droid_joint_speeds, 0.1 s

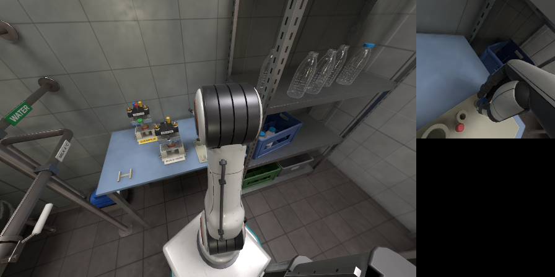R joints 32 8 120 -61 44 75, 466 -365 848, 0 0 -100, 12 -99 0, 9, tips 22 50 177, 34 80 179, 9 80 178, -14 57 94, -30 55 84. Torso joints 391. Base. Camera 3 102 1461, 54 -46 -70, -65 -76 0

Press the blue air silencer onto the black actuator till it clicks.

[0.00, 0.00, 0.00, 0.00, 0.00, 0.00, 1.00, 0.000, 0.036, -0.016, -0.002, 0.012, -0.011, 0.000, 0.013, -0.010, 0.000, 0.006, -0.015, 0.000, 0.000, 0.000, 0.000, 0.000, 0.000, 0.00]
